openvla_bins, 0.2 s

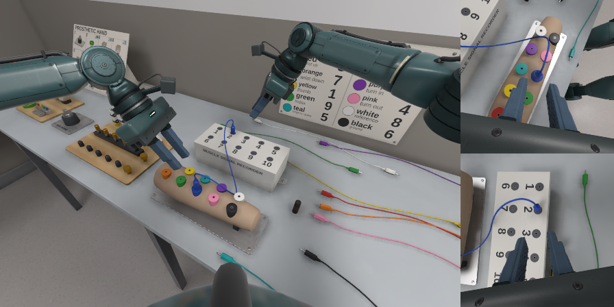R 73 -123 590, -45 58 68, 25 -65 72, 28. L -110 10 445, 51 74 45, -29 63 -72, 28. Base. Head 0 42. Camera 485, 0 -74 -67

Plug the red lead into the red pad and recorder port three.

143 130 123 122 139 103 64 126 126 127 136 103 143 64 128 128 128 128 128
